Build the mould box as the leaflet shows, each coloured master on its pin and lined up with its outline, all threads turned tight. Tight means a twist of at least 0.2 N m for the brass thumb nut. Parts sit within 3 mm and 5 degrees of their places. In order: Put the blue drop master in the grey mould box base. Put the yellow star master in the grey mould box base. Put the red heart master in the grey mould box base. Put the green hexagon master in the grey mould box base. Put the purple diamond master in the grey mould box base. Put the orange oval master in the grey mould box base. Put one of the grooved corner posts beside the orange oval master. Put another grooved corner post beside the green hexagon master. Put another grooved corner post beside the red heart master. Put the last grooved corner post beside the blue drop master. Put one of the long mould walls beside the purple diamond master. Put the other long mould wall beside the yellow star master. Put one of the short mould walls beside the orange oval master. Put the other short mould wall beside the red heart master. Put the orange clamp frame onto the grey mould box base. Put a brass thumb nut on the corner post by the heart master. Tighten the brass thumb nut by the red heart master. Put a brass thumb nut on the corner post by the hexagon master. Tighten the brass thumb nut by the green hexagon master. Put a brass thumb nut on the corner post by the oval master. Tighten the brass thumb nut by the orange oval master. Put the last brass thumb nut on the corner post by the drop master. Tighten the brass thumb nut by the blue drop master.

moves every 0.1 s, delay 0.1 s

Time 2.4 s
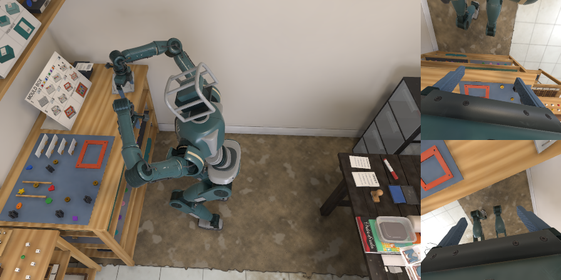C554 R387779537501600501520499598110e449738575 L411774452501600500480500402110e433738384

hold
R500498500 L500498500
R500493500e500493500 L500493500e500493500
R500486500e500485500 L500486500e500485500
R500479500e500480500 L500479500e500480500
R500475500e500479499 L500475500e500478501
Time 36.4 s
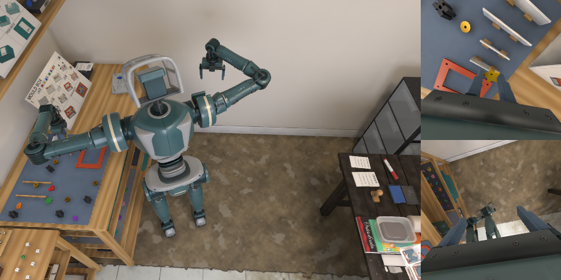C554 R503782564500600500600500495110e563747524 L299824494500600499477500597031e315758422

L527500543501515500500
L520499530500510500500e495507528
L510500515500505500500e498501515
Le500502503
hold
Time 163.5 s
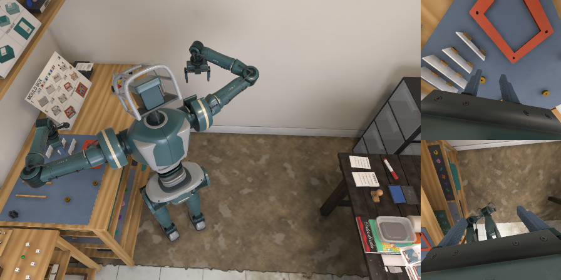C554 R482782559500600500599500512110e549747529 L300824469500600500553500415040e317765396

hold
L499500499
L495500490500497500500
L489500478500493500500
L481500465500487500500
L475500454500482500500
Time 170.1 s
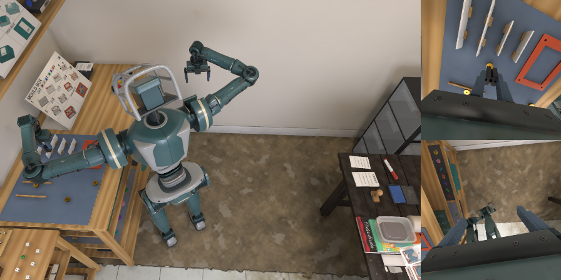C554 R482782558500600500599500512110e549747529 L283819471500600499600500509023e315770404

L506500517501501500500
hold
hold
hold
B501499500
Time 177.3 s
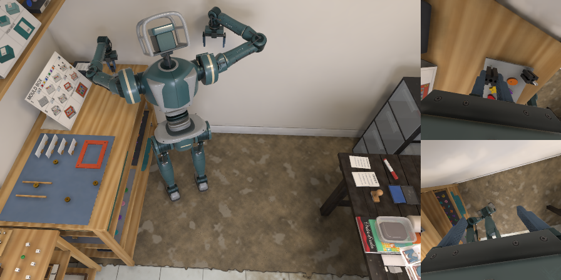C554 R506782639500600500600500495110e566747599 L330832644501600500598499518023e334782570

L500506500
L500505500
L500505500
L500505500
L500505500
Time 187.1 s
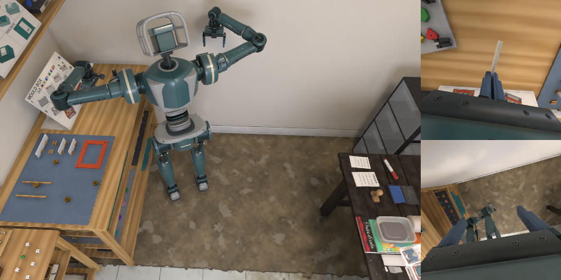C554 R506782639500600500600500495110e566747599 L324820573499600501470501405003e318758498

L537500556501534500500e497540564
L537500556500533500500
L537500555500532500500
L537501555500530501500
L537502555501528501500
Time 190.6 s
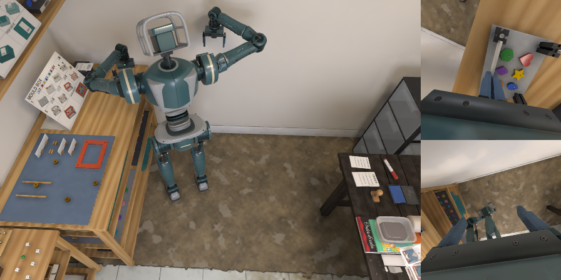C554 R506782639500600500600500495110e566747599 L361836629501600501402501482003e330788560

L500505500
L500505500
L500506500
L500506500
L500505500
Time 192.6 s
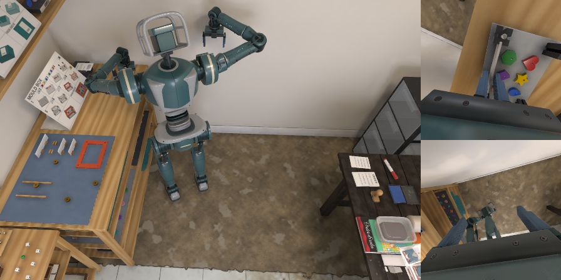C554 R506782639500600500600500495110e566747599 L361841629501600501402501482013e330790560

L500482500
L499472499500499500500
L497469496500497500500
L491474486500494500507
L480482470500487500500
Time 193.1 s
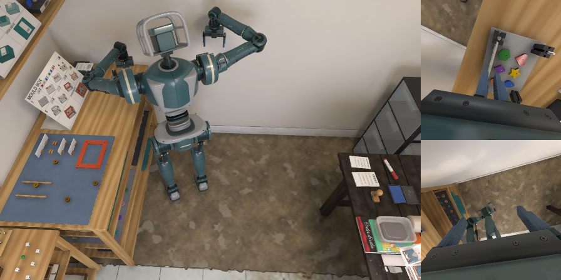C554 R506782639500600500600500495110e566747599 L360829627501600502402501479013e329786560

L470490456500481500500
L464495448500477500500
L463499445500473499500
L462500444500471499500
L462500444500470500500
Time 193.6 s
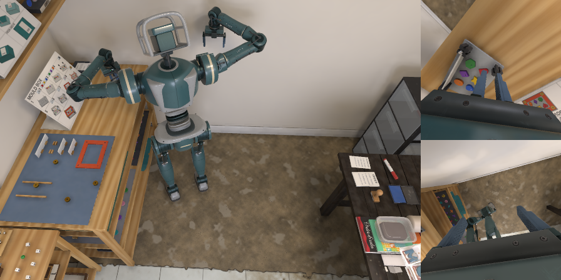C554 R506782639500600500600500495110e566747599 L342825601500600502420502441020e317780534

L462500444500468500500
L462500444499466500500
L461500444499465500500
L461500443500465500500
L462499443500464500500
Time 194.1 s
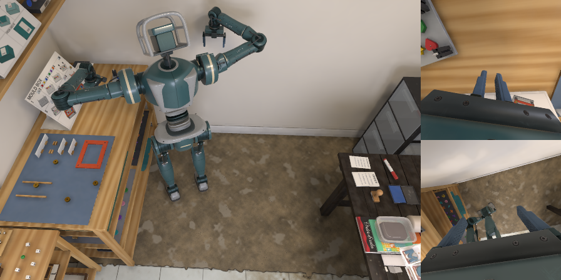C554 R506782639500600500600500495110e566747599 L321825570499600502471501404020e318758499

L462499443500464500500e524462465
L462500443500464500500
L462500443500464500500
L462499443499464499500
L462499444499465499500
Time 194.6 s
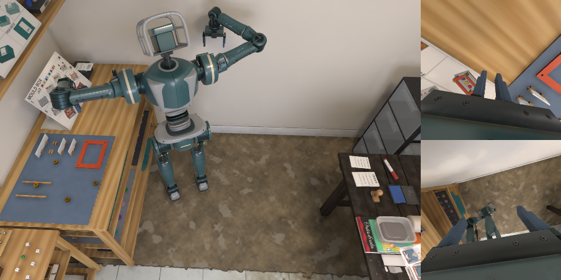C554 R506782639500600500600500495110e566747599 L301825539499600501540502408020e331737480

L463500444499466500500
L463500444499467500500
L462500444500468500500e504503494
L461500445500470501500e500508496
L460500447499472500500e494512501
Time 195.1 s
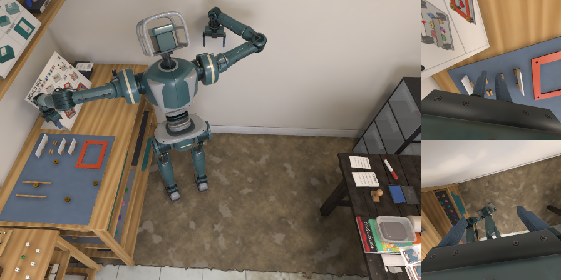C554 R506782639500600500600500495110e566747599 L280825508500600501587501451020e336733475

L461500453499475500500
L464500463499481500500
L469503477499486500500
L473509492499489500500
L479514500499492500500
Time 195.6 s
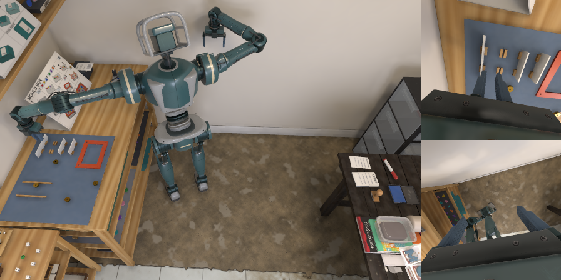C554 R506782639500600500600500495110e566747599 L260826487500600500599500488020e330742478

L489516502499495501500
L497514501
L500509501
L500505501500500500500
hold
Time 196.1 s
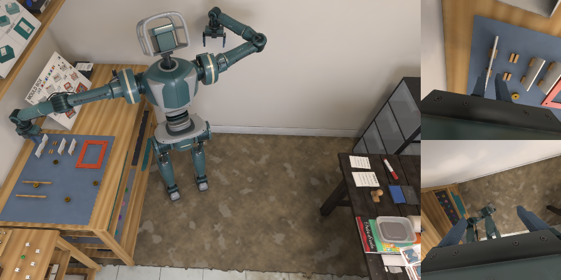C554 R506782639500600500600500495110e566747599 L256833488500600499600500495020e325749484

L500501500
hold
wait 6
L498508503
L497516506
L498519505501500500500
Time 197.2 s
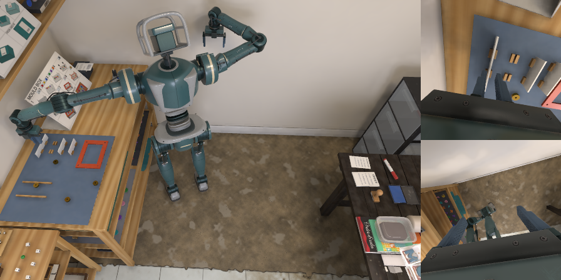C554 R506782639500600500600500495110e566747599 L256834488500600499600500495020e324750485

L499517501
L500513500
L500509500
hold
hold
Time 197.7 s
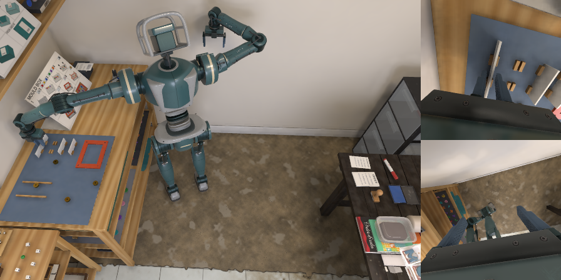C554 R506782639500600500600500495110e566747599 L255843490500600500600500495020e322754488

L500500500
hold
L500500500500500500480
hold
hold
hold
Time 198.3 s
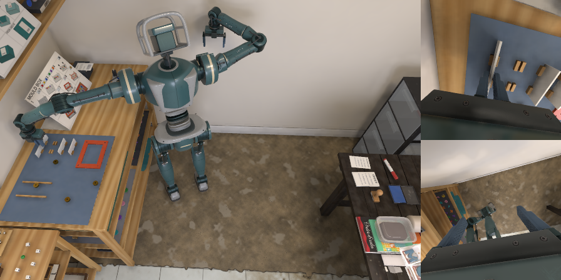C554 R506782639500600500600500495110e566747599 L255843490500600500600500495007e322754488

hold
hold
L500488500
L501475500
L504462501500499500500
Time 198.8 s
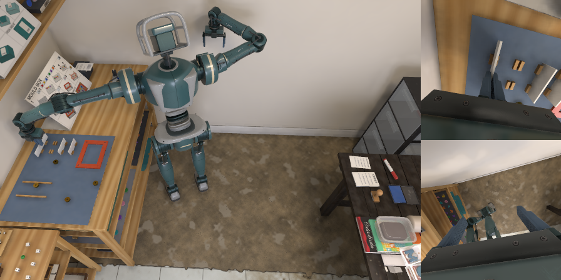C554 R505782639500600500600500495110e566747599 L255839490500600500600500495003e322753488

L509456505
L522462514500499500500e520471478
L537473523500498500500e524469477
L547485530501498499500
L551494533501498499500
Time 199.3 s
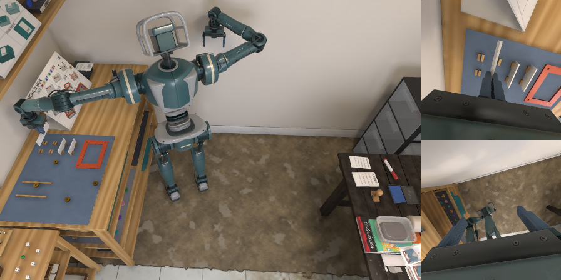C554 R506782639500600500600500495110e566747599 L267820497499600500600501498003e332738477

L551499538501497499500
L550501542501497499500
L546501546500497499500e504487504
L542501549500497499500e498493507
L538501553501497499500
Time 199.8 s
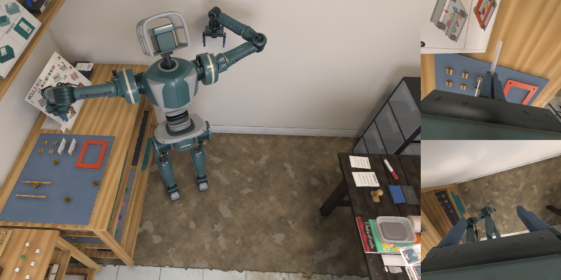C554 R506782639500600500600500495110e566747599 L294819520500600499600500502003e340726475

L534501555501497500500
L531501557501497500500
L528501559501497499500
L525501560501497499500
L523501560501497500500
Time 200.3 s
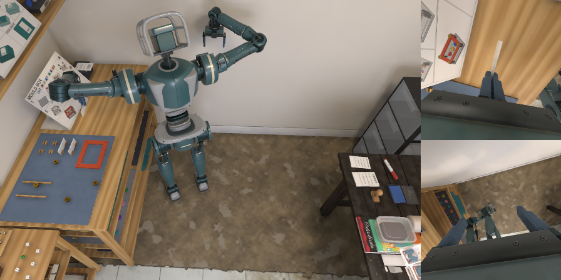C554 R506782639500600500600500495110e566747599 L312820551501600500600499507003e331730485

L520500557501497500500
L516500552500497499500
L514501550500497499500e483583540
L515501552500497500500e492576551
L517500556e500561561
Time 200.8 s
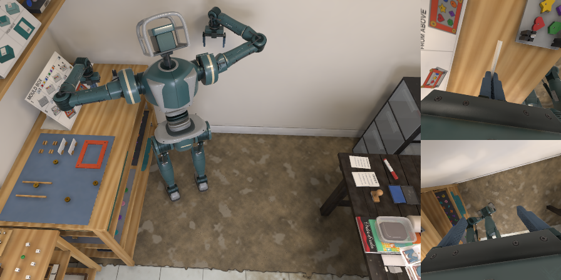C554 R505782639500600500600500495110e566747599 L321820581501600500599499513003e317764503

L519500559500499500500e507546566
L520501561500498500500e509523566
L519503561e510505562
L517506557501499500500e514504555
L514512544501499500500e515507541
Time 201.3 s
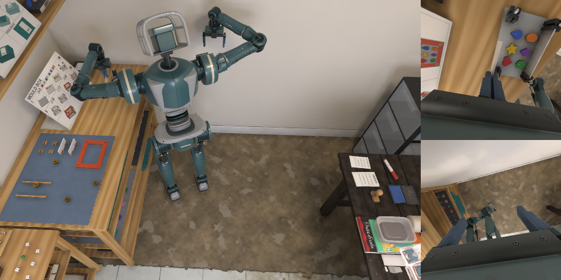C554 R506782639500600500600500495110e566747599 L330820613501600500599499516003e319784538

L509517529501499500500
L504517514
L501514503
L500511499
L500507499
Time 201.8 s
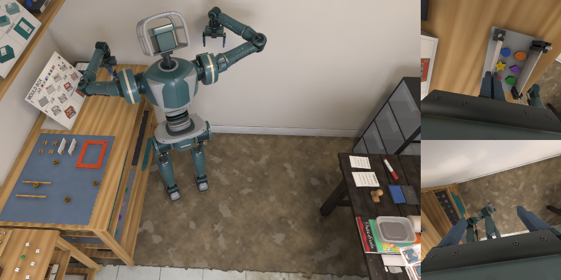C554 R506782639500600500600500495110e566747599 L334828624501600501598499518003e325787551

L500503500
hold
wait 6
L500501500
L500503501499500501500
L500504501
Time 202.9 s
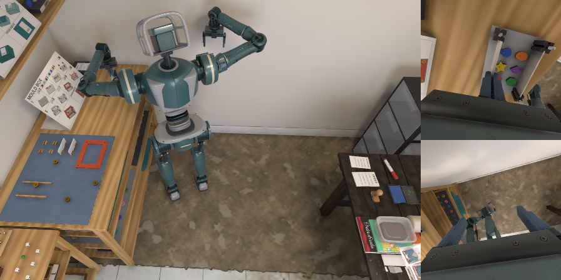C554 R506782639500600500600500495110e566747599 L334830624501600501598499518003e325788550

L500503501
L500503500
hold
L500503500
L500505500
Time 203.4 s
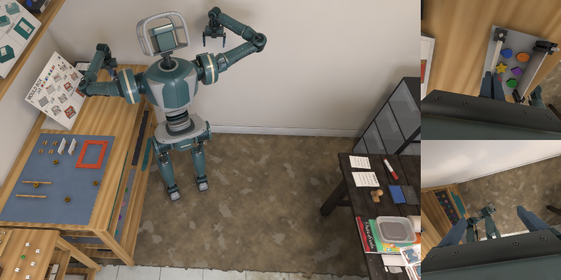C554 R506782639500600500600500495110e566747599 L334831624500600500598500518003e325788551

L501506500
L500505500
L500505500
L500506500
L500506500
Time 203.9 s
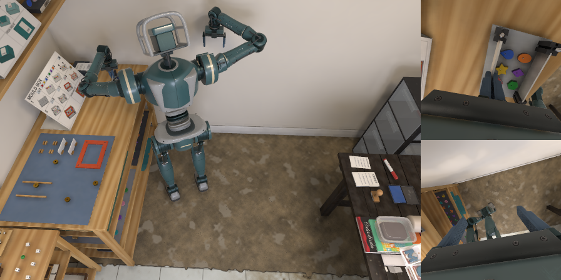C554 R506782639500600500600500495110e566747599 L334834624500600500598500518003e325789551

L500506500
L500505500
L500505500
L500506500
L500506500
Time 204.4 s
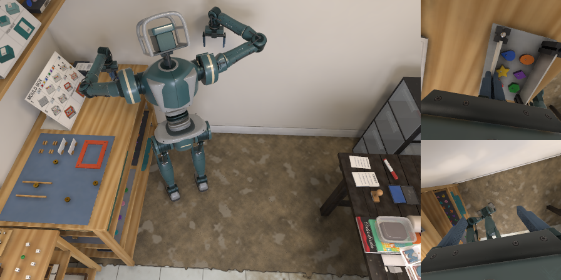C554 R506782639500600500600500495110e566747599 L333837624500600500598500518003e326790550

L500505500
L500505500
L500506500
L500506500
L500504500
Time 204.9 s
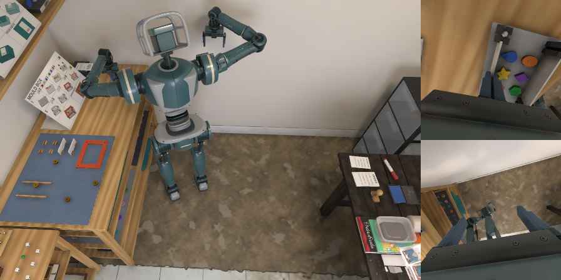C554 R506782639500600500600500495110e566747599 L334841624500600500598500518003e326791550

L500500500
hold
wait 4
L500500500500500500510
hold
hold
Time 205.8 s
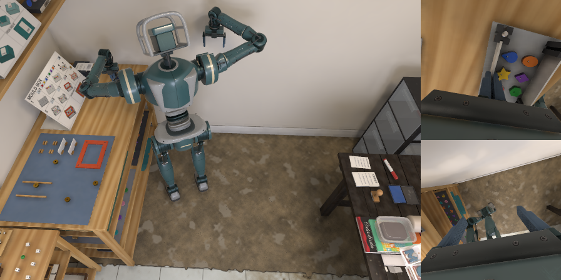C554 R506782639500600500600500495110e566747599 L334841624501600500598499518008e326791550

hold
hold
L500491500
L500478500
L499470498
L498469493500500500507
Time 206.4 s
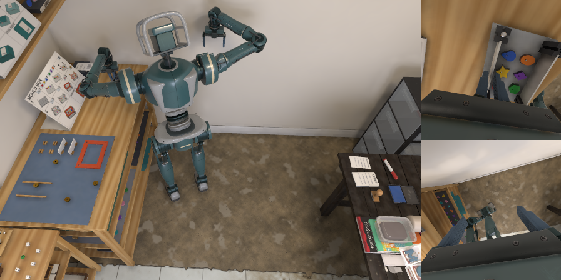C554 R506782639500600500600500495110e566747599 L334836624500600500598500517013e326790550

L492476478
L485485459500501500500
L480492445500502500500
L477497439500503499500
L477500436500503499500
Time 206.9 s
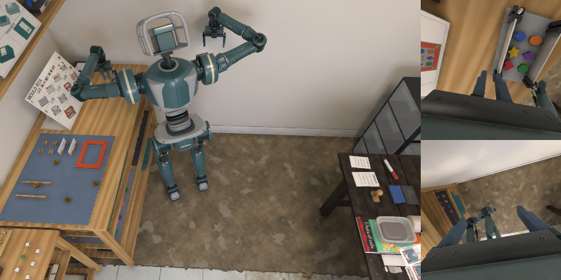C554 R505782639500600500600500495110e566747599 L328825608500600501599500516020e319783534

L477500435499503500500
L477499435499503500500
L476499436500503500500
L476499436500504500500
L476499435500504500500e525438460
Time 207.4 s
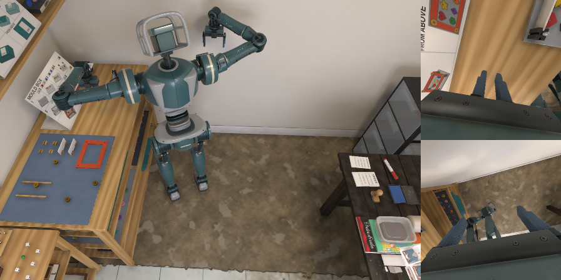C554 R506782639500600500600500495110e566747599 L316825572500600500600500510020e318757498

L476499435500503500500e529450466
L476499435500503500500e529461472
L476500435499504500500e528471475
L476500435499504501500e526480477
L477500435499503500500e524487478
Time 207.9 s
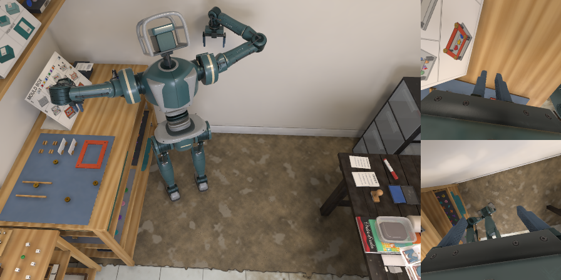C554 R506782639500600500600500495110e566747599 L303825537500600500600500503020e333731480

L478499435499503500500e521493481
L478500436499503500500e518499482
L478502436499503500500
L480506443500503500500
L484510454500503500500
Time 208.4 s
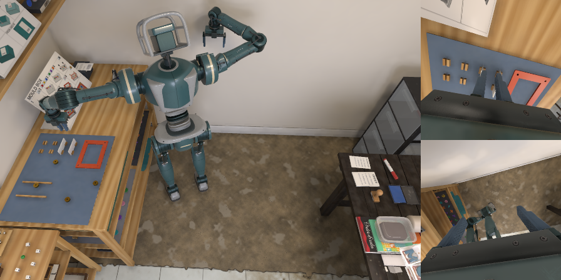C554 R506782639500600500600500495110e566747599 L291825501500600500600500498020e344728470

L490513471
L495515487
L498512497
L500508500
L500504500
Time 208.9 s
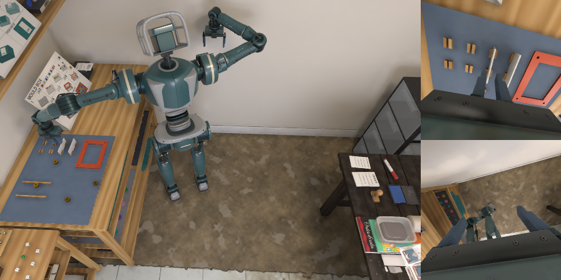C554 R506782639500600500600500495110e566747599 L286832487500600501600500496020e343733467

L500502500
hold
hold
hold
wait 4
L499508503
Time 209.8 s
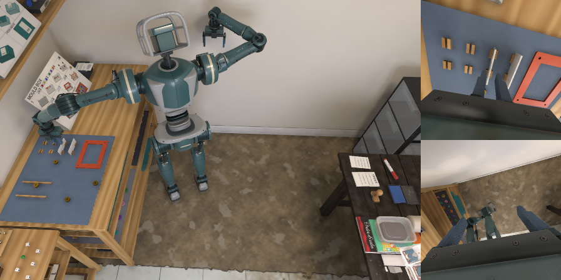C554 R506782639500600500600500495110e566747599 L286833487500600500600500496020e343734468

L499516505499500500500
L499519504
L500518501
L500513500
L500508500
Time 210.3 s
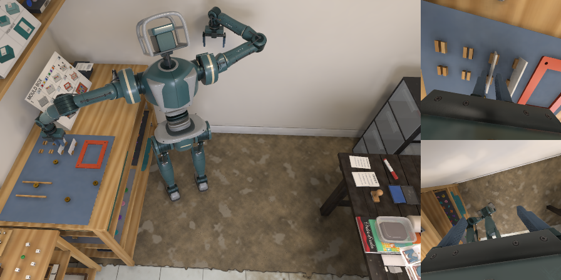C554 R506782639500600500600500495110e566747599 L285841488500600500600500496020e339737470

L500504500
hold
hold
hold
L500500500500500500480
hold
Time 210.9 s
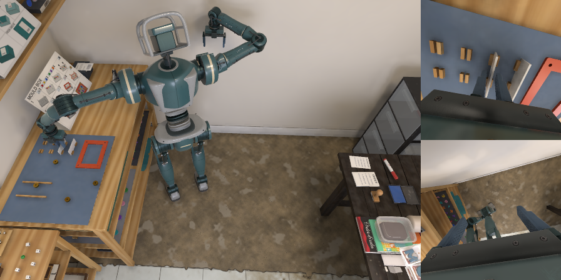C554 R506782639500600500600500495110e566747599 L285843488500600500600500496020e338738470

hold
hold
hold
hold
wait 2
L500487500
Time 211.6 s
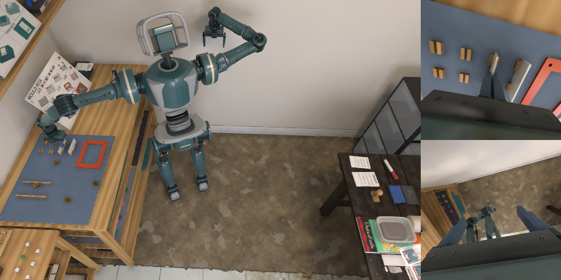C554 R506782639500600500600500495110e566747599 L285843488500600500600500496003e338738470

L500473501e511490493
L502461504500502500500
L504455512501504500500
L510461529500507500500
L517473547500510500500
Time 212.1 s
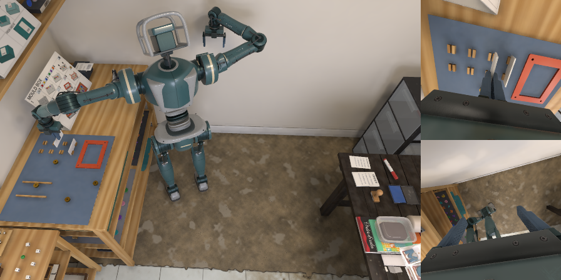C554 R506782639500600500600500495110e566747599 L287825492499600500600501491003e344731468

L521486557500512499500
L522495561501513499500e489500510
L523500563501514500500
L523500563501514500500
L523500563501515500500
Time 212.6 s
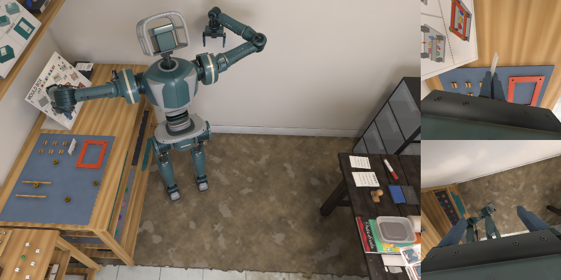C554 R506782639500600500600500495110e566747599 L299819524499600500594501467003e341727473

L523501563500516500500
L523501563500516499500
L523501562501517499500
L523500562501517500500
L523500562500517500500
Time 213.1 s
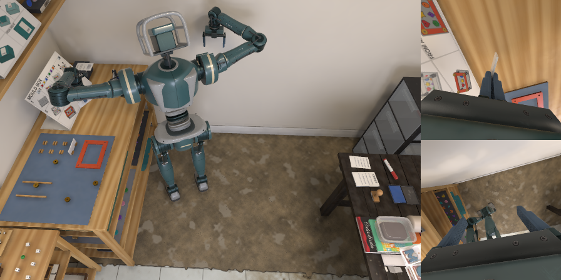C554 R506782639500600500600500495110e566747599 L311819559500600500579500439003e326739487

L523501563500517500500
L524501563501517500500e486569558
L525500562500517500500e496560565
L525500562500517500500e504546570
L525502562500516500500e510532569
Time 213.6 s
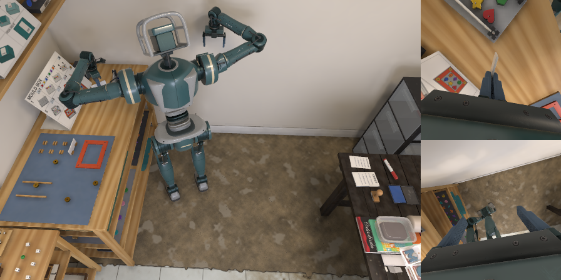C554 R506782639500600500600500495110e566747599 L323819593500600500556500417003e315774516

L525501563500516500500e513515566
L525500562501515501500e516504563
L524500562501514501500e519495559
L523502561501513500500e523490558
L522504559501511500500
